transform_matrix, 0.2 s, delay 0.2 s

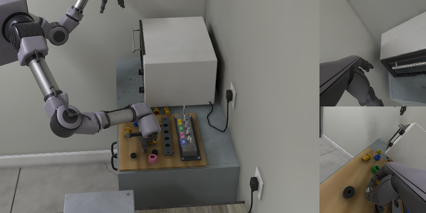R 363 -478 21, -1 0 -100, 50 87 0, 5, tips 15 32 124, 22 61 126, 5 43 74, -11 40 66, -27 38 60. L 616 192 328, 0 0 -100, -100 0 0, 96, tips 15 12 123, 26 -105 124, 5 -106 125, -16 -106 122, -40 -102 103. Base. Camera -442 -1766 1354, 45 66 -59, 82 -57 0
right matrix: -0.865 0.501 -0.006 0.363 0.501 0.865 0.004 -0.478 0.007 0.000 -1.000 0.021; gripper: 0.005; thumb: 0.015 0.032 0.124; index: 0.022 0.061 0.126; middle: 0.005 0.043 0.074; ring: -0.011 0.040 0.066; little: -0.027 0.038 0.060
left matrix: 0.000 -1.000 0.000 0.616 -1.000 0.000 0.000 0.192 0.000 0.000 -1.000 0.328; gripper: 0.096; thumb: 0.015 0.012 0.123; index: 0.026 -0.105 0.124; middle: 0.005 -0.106 0.125; ring: -0.016 -0.106 0.122; little: -0.040 -0.102 0.103
base: 0.000 0.000 0.000

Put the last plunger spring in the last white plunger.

right matrix: -0.865 0.502 -0.005 0.363 0.502 0.865 0.002 -0.478 0.005 -0.001 -1.000 0.019; gripper: 0.000; thumb: 0.015 0.037 0.124; index: 0.021 0.056 0.125; ring: -0.012 0.040 0.065
